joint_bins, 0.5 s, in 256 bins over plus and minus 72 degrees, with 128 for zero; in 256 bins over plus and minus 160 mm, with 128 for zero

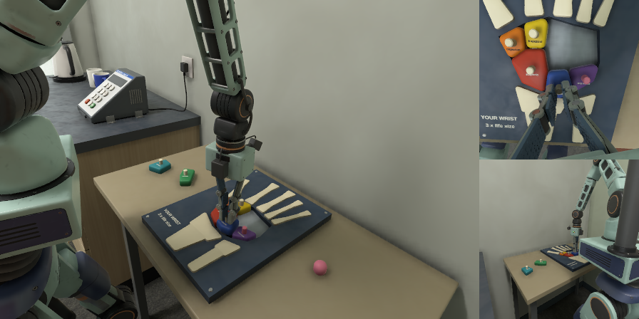R joints 22 37 20 127 -35 21 -5, 402 -28 68, 0 0 -100, 53 -85 0, 12. Torso joints 401. Base. Camera 152 -527 516, 43 77 -47, 89 -46 5

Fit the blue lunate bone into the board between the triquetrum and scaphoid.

125 131 124 128 125 123 130 44 128 128 128 128
